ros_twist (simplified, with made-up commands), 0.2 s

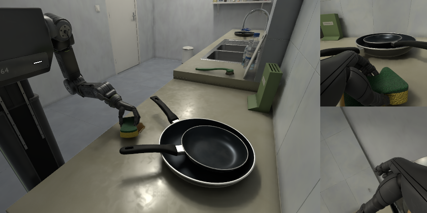R 409 -298 323, 67 72 -17, 73 -59 34, 81, tips 13 -10 103, 18 89 104, 3 90 105, -11 90 102, -24 88 86. L 456 141 48, 44 -50 -75, -86 -48 -19, 40, tips 14 -3 105, 18 -56 106, 3 -56 106, -11 -58 103, -23 -58 92. Camera 817 -342 471, -37 79 -50, 91 41 -1

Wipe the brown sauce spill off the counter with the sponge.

right_twist: {linear: {x: 0.000, y: 0.000, z: 0.000}, angular: {x: 0.00, y: 0.00, z: 0.00}}
right_gripper: {position: 0.081}
right_thumb: {thumb_x: 0.000, thumb_y: 0.000, thumb_z: 0.000}
right_index: {index_x: 0.000, index_y: 0.000, index_z: 0.000}
right_middle: {middle_x: 0.000, middle_y: 0.000, middle_z: 0.000}
right_ring: {ring_x: 0.000, ring_y: 0.000, ring_z: 0.000}
right_little: {little_x: 0.000, little_y: 0.000, little_z: 0.000}
left_twist: {linear: {x: 0.000, y: 0.000, z: 0.000}, angular: {x: 0.00, y: 0.00, z: 0.00}}
left_gripper: {position: 0.024}
left_thumb: {thumb_x: 0.000, thumb_y: 0.000, thumb_z: 0.000}
left_index: {index_x: 0.000, index_y: 0.000, index_z: 0.000}
left_middle: {middle_x: 0.000, middle_y: 0.000, middle_z: 0.000}
left_ring: {ring_x: 0.000, ring_y: 0.000, ring_z: 0.000}
left_little: {little_x: 0.000, little_y: 0.000, little_z: 0.000}
